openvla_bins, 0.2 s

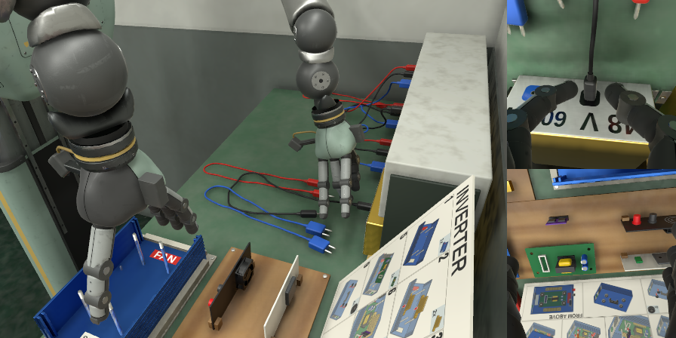R -133 107 483, 7 82 57, 42 -54 73, 126, tips 0 -75 145, 23 74 147, 0 74 147, -23 74 147. L 195 40 806, 34 88 34, 48 -47 74, 23, tips 0 21 145, 23 -96 135, 0 -20 146, -23 -101 131. Base. Camera 567, -7 -82 -57

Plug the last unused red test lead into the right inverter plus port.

128 128 128 128 128 128 255 128 128 128 128 128 128 128 128 128 128 128 128 104 116 144 128 128 128 46 128 128 128 128 127 128 128 128 128 128 128 128 128 128 128
